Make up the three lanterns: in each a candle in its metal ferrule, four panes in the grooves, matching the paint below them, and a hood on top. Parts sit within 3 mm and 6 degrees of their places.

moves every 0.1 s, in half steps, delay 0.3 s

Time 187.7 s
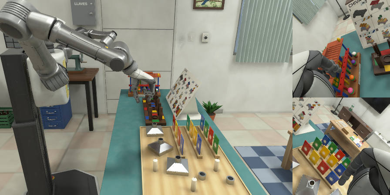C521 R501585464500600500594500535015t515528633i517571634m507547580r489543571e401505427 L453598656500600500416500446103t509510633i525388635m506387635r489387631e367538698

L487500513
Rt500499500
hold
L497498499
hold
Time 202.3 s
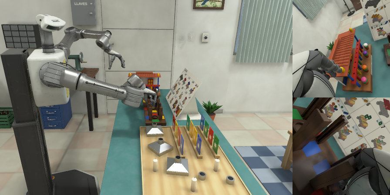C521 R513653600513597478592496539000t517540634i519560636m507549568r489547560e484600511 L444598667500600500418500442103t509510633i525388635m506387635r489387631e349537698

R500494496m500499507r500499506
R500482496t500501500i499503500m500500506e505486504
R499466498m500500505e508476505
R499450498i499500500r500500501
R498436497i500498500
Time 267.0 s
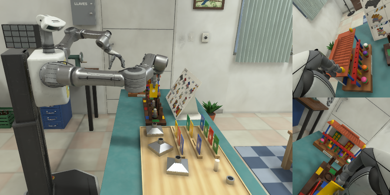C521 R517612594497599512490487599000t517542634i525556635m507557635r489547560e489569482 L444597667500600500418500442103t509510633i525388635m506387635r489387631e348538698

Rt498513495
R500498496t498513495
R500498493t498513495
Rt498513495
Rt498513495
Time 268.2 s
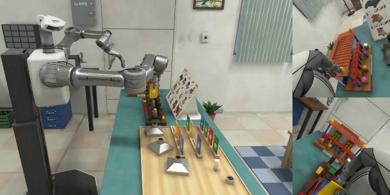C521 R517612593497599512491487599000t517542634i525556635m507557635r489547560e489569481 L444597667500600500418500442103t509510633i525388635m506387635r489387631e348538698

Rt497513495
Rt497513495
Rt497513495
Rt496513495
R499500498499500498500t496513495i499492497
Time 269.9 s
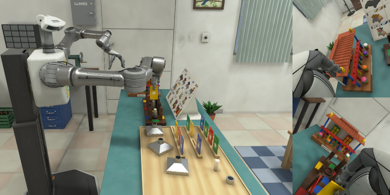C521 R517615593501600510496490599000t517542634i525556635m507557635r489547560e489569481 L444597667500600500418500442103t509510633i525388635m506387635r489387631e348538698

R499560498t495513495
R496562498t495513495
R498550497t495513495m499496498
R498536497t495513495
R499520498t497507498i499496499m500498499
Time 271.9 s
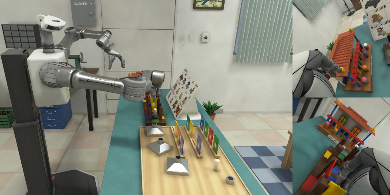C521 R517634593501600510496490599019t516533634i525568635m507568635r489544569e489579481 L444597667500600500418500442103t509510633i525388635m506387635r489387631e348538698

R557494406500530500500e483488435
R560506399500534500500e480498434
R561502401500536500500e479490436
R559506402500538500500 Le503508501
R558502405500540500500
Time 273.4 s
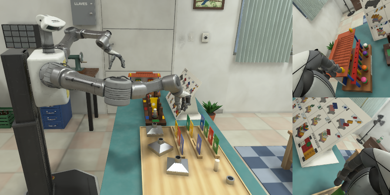C521 R557627529507600506573490567019t516533634i525568635m507568635r489544571e474570443 L444597667500600500418500442103t509510633i525388635m506387635r489387631e349538698

R558502407499538498500e500504500
R558502405501538497500e505504504
R560502404501538497500e505508508
R560502404499536498500e513510518
R558504405497534499500
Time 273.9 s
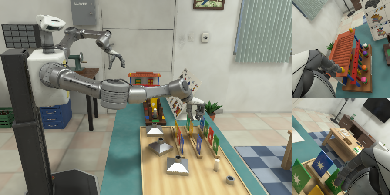C521 R571629504509600504592491537019t516533634i525568635m507568635r489544571e472571440 L444597667500600500418500442103t509510633i525388635m506387635r489387631e349538698

R553502415499526498500
R540502432499514498500
R526500455
R512498478
R502496496499500498500
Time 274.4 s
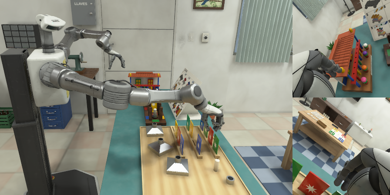C521 R587630479510600501599490507019t516533634i525568635m507568635r489544571e474573443 L444597667500600500418500442103t509510633i525388635m506387635r489387631e349537698

hold
hold
hold
hold
R497498502
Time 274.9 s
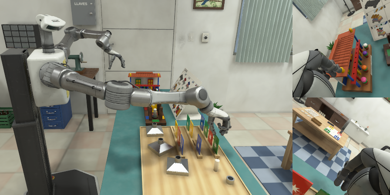C521 R591630473510600501599490505019t516533634i525568635m507568635r489544571e475574445 L444597667500600500418500442103t509510633i525388635m506387635r489387631e349537698

hold
R497498502
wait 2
R498514501
R498532501
R497542499
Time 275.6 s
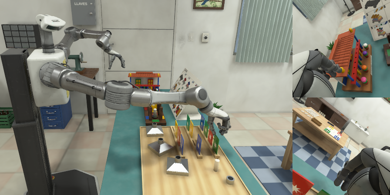C521 R591630473510599501599490505019t516533634i525568635m507568635r489544571e475574445 L444597667500600500418500442103t509510633i525388635m506387635r489387631e349537698

R497536499t500501500i500498500m500498500
R496520500t501504500i500495500m500495500
R496508500m500495500
Rt501503500i500495500m500495500
R497500499t500503501i500495500m500495500
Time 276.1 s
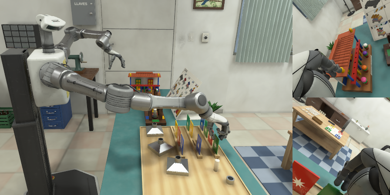C521 R591638473510599501599490505018t516533634i525567635m507567635r489544571e475578446 L444597667500600500418500442103t509510633i525388635m506387635r489387631e349537698

R497500499t500503501i500495500m500495500
Rt501504500i500494500m500495500
Rt501506500m500496500
R498498501t501506500
Rt500505499i499497499m500498499
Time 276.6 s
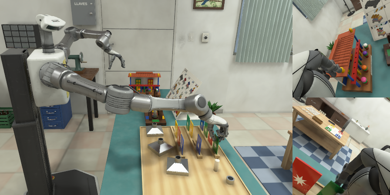C521 R591639473510599501599490505005t516538635i526559636m507559635r489544571e475579446 L444597667500600500418500442103t509510633i525388635m506387635r489387631e349537698

Rt501510496i498494498m499495497r500500497
R496494500t501515493i498492496m499492495
R496472500t501516494r500500497
R497442499t501517494i498491496m500492496r500500497e499470498
R497410499t501516494i498491497r500500497e504454500
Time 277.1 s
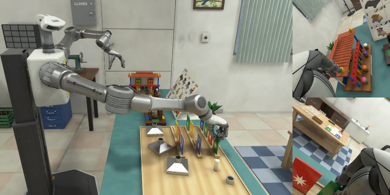C521 R591639473510599501599490505000t517541635i525556636m507556636r489544571e475579446 L444597667500600500418500442103t509510633i525388635m506387635r489387631e349537698

R495392503t501516494r500500497e504450500
R488390519t501516494r500501497e501452502
R478398537t501517494r500501497e501458502
R466422563t501517494r500501497e498466501
R453446583t501517494r500501497
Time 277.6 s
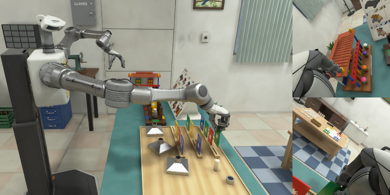C521 R590623474510599501599490505000t517541634i526555636m508556635r489544565e475571444 L444597667500600500418500442103t509510633i525388635m506387635r489387631e349538698

R447472597500498500500t501517494
R445484600t501517494r500501499
R446492602t501517494
R445492600t502517494
R446492602t502517494e520502532
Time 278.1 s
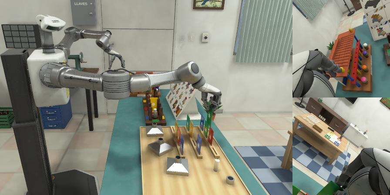C521 R582606491511599500599489506000t517541634i526555636m508556635r489546561e474563443 L444597667500600500418500442103t509510633i525388635m506387635r489387631e349538698

R444492603500498500500t502517494e521496537
R443492601t502517494 Le504502502
R445494600501498502500t502517494
R446490599t502517494
R445494600t502517494
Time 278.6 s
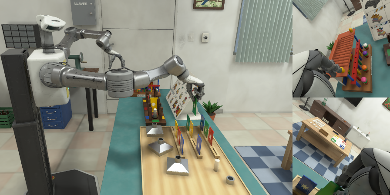C521 R568604518511599501599489506000t517541634i526555636m508556635r489546560e477562449 L444597667500600500418500442103t509510633i525388635m506387635r489387631e349538698

R445490600500498500500t502517494
R445492600t502517494
R446492599t502517494
R445492600500498500500t502517494
R446492599t502517494e520500582
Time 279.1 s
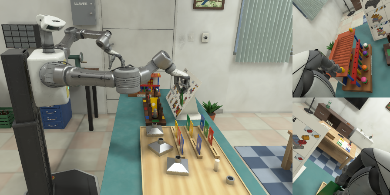C521 R555602545511599501599489507000t517541634i526555636m508556635r489546560e484563461 L444597667500600500418500442103t509510633i525388635m506387635r489387631e349538698

R445492598t502517494e517498584
R445492598t502517494e513494589
R444492599t502517494m498493497
R446494599502498499500t502517494
R447502597
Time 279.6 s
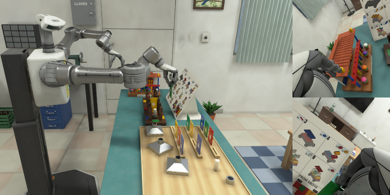C521 R541601571511599501599488508000t517541634i526555636m508556635r489546560e489564481 L444597667500600500418500442103t509510633i525388635m506387635r489387631e349538698

R453526583t502517494e497516582
R461548569t502517494e494524570 Le507498500
R478554540t502517494
R490546514t502517494
R496532498t502517494
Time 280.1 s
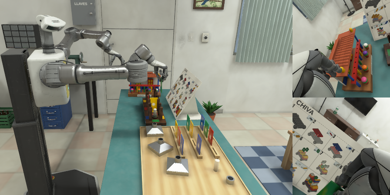C521 R529601595512599502599488509000t517541634i526555636m506556635r489546560e491565504 L444597667500600500418500442103t509510633i525388635m506387635r489387631e349539698

Rt502517494
R498498497t502517494
Rt502517494
Rt502517494
Rt502517494
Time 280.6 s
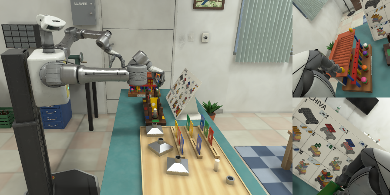C521 R525612603512599502599488509000t517541634i526555636m506556635r489546560e490570510 L444597667500600500418500442103t509510633i525388635m506387635r489387631e349538698

R500498496t501517494
R500498493t501517494
Rt501517494
Rt501517494
Rt501517494
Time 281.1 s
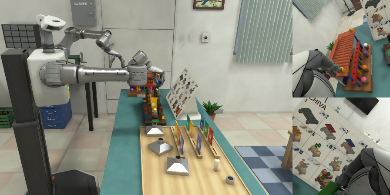C521 R525612603512599502599488509000t517541634i526555636m506556635r489546560e490570510 L444597667500600500418500442103t509510633i525388635m506387635r489387631e349538698

Rt501517494
R499498498499500503500t501517494
R499502498499504506500t501517494
R499502498499506506500t501517494
R499500498t501517494
Rt501517494
Rt501517494
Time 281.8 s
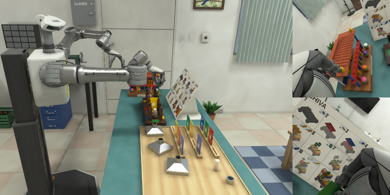C521 R525612603510600501599490508000t517541634i526555636m506556635r489546560e490570510 L444597667500600500418500442103t509510633i525388635m506387635r489387631e349538698

Rt501517494
Rt501517494
R500500496t501517494
R500502496t501517494
R500508496t501517494
R499510498t501517494
R499508498t500517494
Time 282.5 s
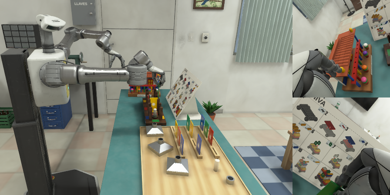C521 R526613602509600500599491507000t517541634i526555636m506556635r489546560e490570510 L444597667500600500418500442103t509510633i525388635m506387635r489387631e349538698

Rt500517494
Rt500517494
R498496497t500517494
Rt500517494
R498498497t500517494
R498516497t500517494i497491496
R498538497t500517494
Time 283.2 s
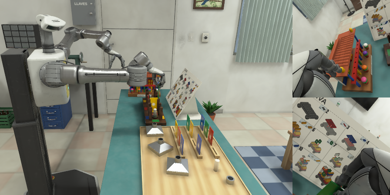C521 R526615603509600500599491507000t517541634i526555636m506556635r489546560e490572510 L444597667500600500418500442103t509510633i525388635m506387635r489387631e349538698

R499554498t500517494e498528504
R499558498t500517494
R498560497t500517494
R498558497t500517494
R498546497t500517494
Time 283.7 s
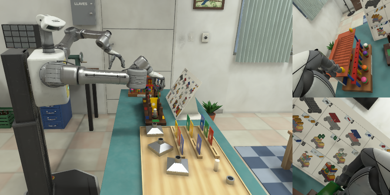C521 R526622603508600500599492507000t517541634i526555635m506555635r489546560e490575510 L444597667500600500418500442103t509510633i525388635m506387635r489387631e349538698

R499532498t500514495i498493497m500494497
R498518497t500506498i499497499m500498499
R498506497t500499500i500501500m500501500
hold
Ri500501500m500501500
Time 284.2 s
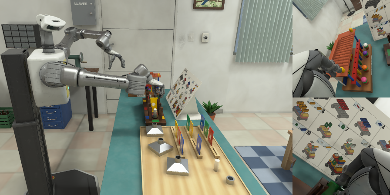C521 R526636603508600500599492507000t517541634i526555635m506555635r489546560e489583511 L444597667500600500418500442103t509510633i525388635m506387635r489387631e349538698

Rt500499500m500501500
Rt500498500i500502500m500502500
Rt499494500i500507500m500507500r500499502
R499498498t499492500i500511500m500510500r500499506
Rt499495500r500497507
Rt500499500r500498507
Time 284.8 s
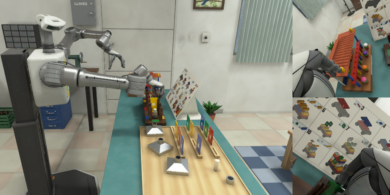C521 R526636602509600500599491507004t516538634i526558636m506559635r489546560e489584510 L444597667500600500418500442103t509510633i525388635m506387635r489387631e349538698

R498496497r500499505
R498482497m501501500
R500462496e504474502
R504444481r500500501
R512436459
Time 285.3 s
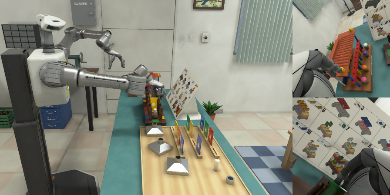C521 R525636602509600500599491507019t516533634i526568636m506568636r489543570e489584510 L444597667500600500418500442103t509510633i525388635m506387635r489387631e349538698

R522454430
R531482405e506486419
R536500395e501492407
R537502392e496496406
R535504393e491502409
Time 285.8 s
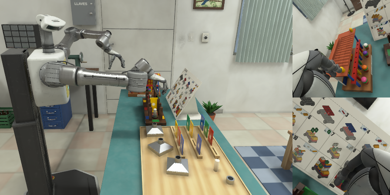C521 R529624592509600501599491507019t516533634i526568636m507568636r489543571e490577503 L444597667500600500418500442103t509510633i525388635m506387635r489387631e349538698

R536504395501502497500e485498408
R535506393e482492410
R535506393
R536502395
R536502395
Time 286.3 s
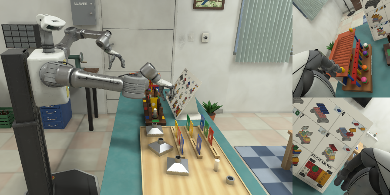C521 R537625568510600501599490506019t516533634i526568636m507569636r489543571e488575477 L444597667500600500418500442103t509510633i525388635m506387635r489387631e348537698

R535504393e472488428
R535504393e468484433 Le506498501
R534502396e469486439
R534502396e468484442
R533506394
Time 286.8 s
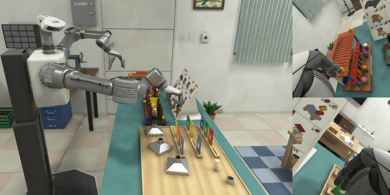C521 R547627537510600501599490506019t516533634i526568636m507569636r489543571e481573455 L444598667500600500418500442103t509510633i525388635m506387635r489387631e348539698

R536504395
R534502396
R534504396499502498500
R534504396
R534502396e476486473
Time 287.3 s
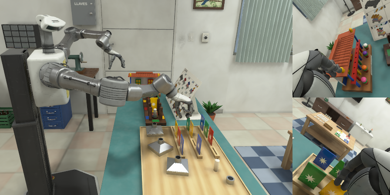C521 R556628513510600501599490506019t516533634i526568636m507569636r489543571e471569439 L444597667500600500418500442103t509510633i525388635m506387635r489387631e349538698

R533502397e479484478
R533502402
R526502418
R520500438
R511498465
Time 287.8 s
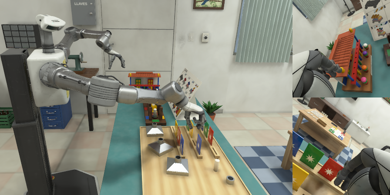C521 R566630483510599500599490505019t516533634i526568636m507569636r489543571e464565431 L444597667500600500418500442103t509510633i525388635m506387635r489387631e349538698

hold
hold
R497498502
hold
hold
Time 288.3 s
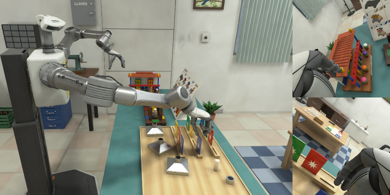C521 R570630472510599500599490505019t516533634i526568636m507569636r489543571e461565429 L444597667500600500418500442103t509510633i525388635m506387635r489387631e349538698

R497498502
R496498505
hold
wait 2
R497516499
R497532499
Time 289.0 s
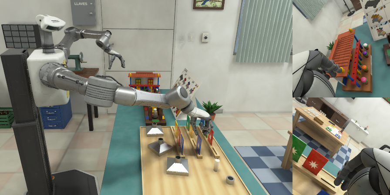C521 R569630472510599500599490505019t516533634i526568636m507569636r489543571e462565429 L444597667500600500418500442103t509510633i525388635m506387635r489387631e349538698

R497540499
R497534499502500499500t500503500i500498500m500498500
R497522499t501506500i500494500m500494500
R497508499
Rt501505500i500494500m500494500
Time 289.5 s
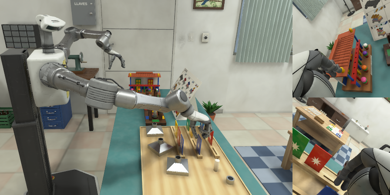C521 R569636472510599500599490505019t516533634i526568636m507569636r489543571e462568429 L444597667500600500418500442103t509510633i525388635m506387635r489387631e349538698

R497500502t501505500i500494500m500494500
R498500501t501505500i500494500m500494500
Rt501505500i500494500m500494500
Rt500503499i499498499m499498499
R497500499t501509496i498496497m499496497r500500498
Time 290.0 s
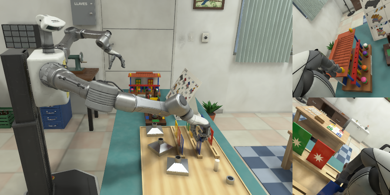C521 R569639472511599501599489505004t517540635i526560636m507560636r489543571e462569429 L444597667500600500418500442103t509510633i525388635m506387635r489387631e349538698

Rt502515494i498493496m499494496r500500497
Rt502517493m500493496r500500497
R498494501t501516495i498492497r500500497
R497472502t501515495r500500497
R496444505t501515495r500500497
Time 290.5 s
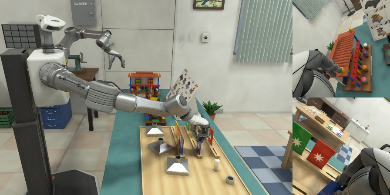C521 R569640472510599501599489505000t517543634i525557636m507557635r489543570e462570429 L444597667500600500418500442103t509510633i525388635m506387635r489387631e349538698

R488422519499498498500t501515495r500500497e497462499
R480414540500494500500t501515495r500501497e499458503
R470426566500484500500t501514494r500501497
R464448586500476500500t501514494
R460466595500470500500t501514494r500501498
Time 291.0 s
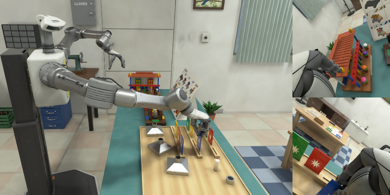C521 R569630474511599501599489506000t517543634i525558636m508557635r489543565e461565428 L444597667500600500418500442103t509510633i525388635m506387635r489387631e349538698

R458478599498468501500t501514495
R456482600501466502500t501515495r500501499
R457484602501464502500t501515495r500502499e523494526
R456484600500462500500t501515495
R458482599500462500500t500515495
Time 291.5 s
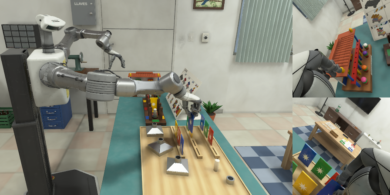C521 R560618495511599502596489526000t517543634i525558636m508557635r489545561e462560430 L444597667500600500418500442103t509510633i525388635m506387635r489387631e349538698

R457484597501462502500t500515495
R459484596503462501500t500515495
R459482596503462501500t500515495
R460482595500462500500t500515494e533498545
R460482595500462500500t500515494e533494550
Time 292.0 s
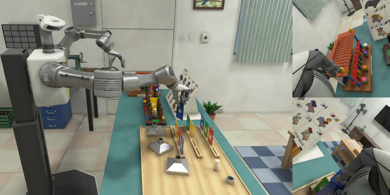C521 R550614522509599505582490557000t517543634i525558636m508557635r489547560e468559436 L444597667500600500418500442103t509510633i525388635m506387635r489387631e349538698

R459484594501462502500t500514494e534496554
R459486594501462502500t500514495e533500557
R460484595502462499500t500514495e534502562
R459482596502462499500t500514495e534500570
R457482597500464500500t500515494
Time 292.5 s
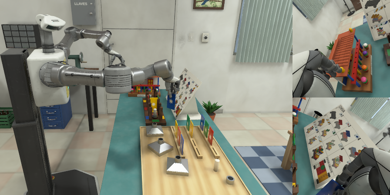C521 R540610547506599508558490581000t517543634i525558636m508557635r489547560e476558447 L444598667500600500418500442103t509510633i525388635m506387635r489387631e349538698

R458482599500464500500t500515494
R458482599501464502500t500515494
R458484599501464502500t500514495
R457484597502466499500t500514495e523504594
R457484597502468499500t500514495e519502599
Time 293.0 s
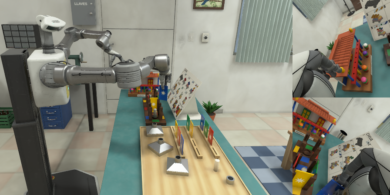C521 R530606574503599510527490596000t517543634i525558636m508557635r489547560e484558465 L444597667500600500418500442103t509510633i525388635m506387635r489387631e349538698

R459488596500472500500t499514495e514506602
R462508590500480500500t499514495m499494497e509514594
R467530575502488499500t499514495
R478542544t499514495
R490542514t499514495
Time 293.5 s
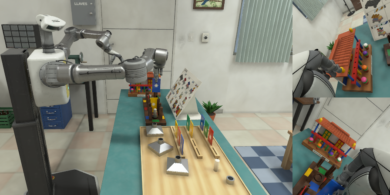C521 R520603600499599510497490599000t517543634i525558636m508557635r489547560e490559489 L444597667500600500418500442103t509510633i525388635m506387635r489387631e349538698

R498524497t499514495
R500508496t499514495
Rt499514495i499492497
Rt499514495
Rt499514495
